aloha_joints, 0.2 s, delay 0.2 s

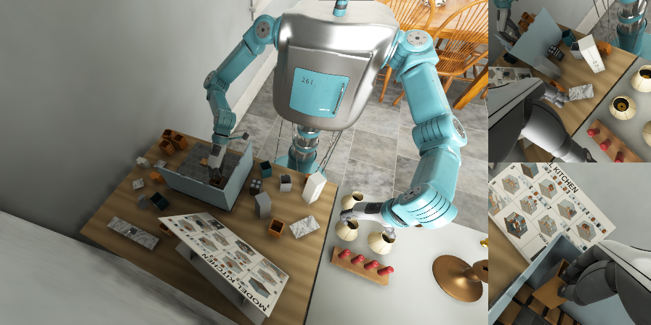R joints 30 43 -36 110 20 -68 44, 524 -256 176, 15 1 -99, 99 -2 14, 0, tips 15 40 124, 24 53 126, 6 54 125. L joints 76 26 -50 54 74 -101 -79, 564 269 273, 6 34 -94, 16 92 35, 96, tips 15 12 123, 21 -106 124, 4 -106 125. Torso joints 391. Base. Camera 879 60 917, -50 -27 -82, -40 91 -6
[1.319, 0.462, -0.871, 0.942, 1.293, -1.770, -1.375, 1.00, 0.015, 0.012, 0.123, 0.021, -0.106, 0.124, 0.004, -0.106, 0.125, 0.521, 0.742, -0.624, 1.911, 0.351, -1.192, 0.776, 0.00, 0.015, 0.040, 0.124, 0.024, 0.053, 0.126, 0.006, 0.054, 0.125, 0.391, 0.000, 0.000, 0.000]

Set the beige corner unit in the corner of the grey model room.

[1.319, 0.463, -0.871, 0.943, 1.293, -1.770, -1.374, 1.00, 0.015, 0.012, 0.123, 0.021, -0.106, 0.124, 0.004, -0.106, 0.125, 0.488, 0.688, -0.678, 1.754, 0.267, -1.032, 0.789, 0.00, 0.016, 0.054, 0.119, 0.022, 0.045, 0.123, 0.005, 0.047, 0.122, 0.391, 0.000, 0.000, 0.000]
